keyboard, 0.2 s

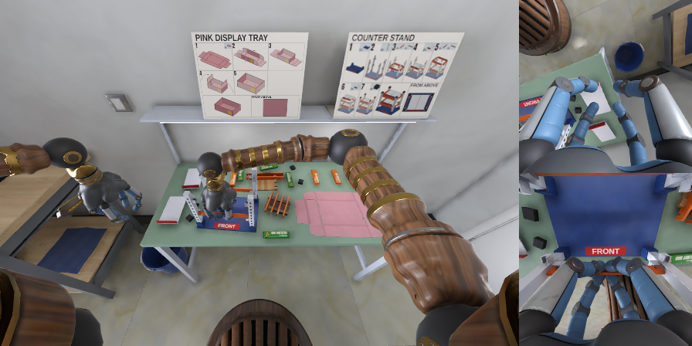R -151 649 387, -1 100 0, 64 0 -76, 7, tips 0 -14 178, 13 -1 178, -1 13 177, -14 0 177. L -516 578 359, 0 100 0, -91 0 -42, 47, tips 0 33 179, 33 0 179, 0 -33 179, -33 0 179. Base. Head 0 46. Camera 765, 0 72 69, 100 0 0

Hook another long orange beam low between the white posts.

R> f11 x7
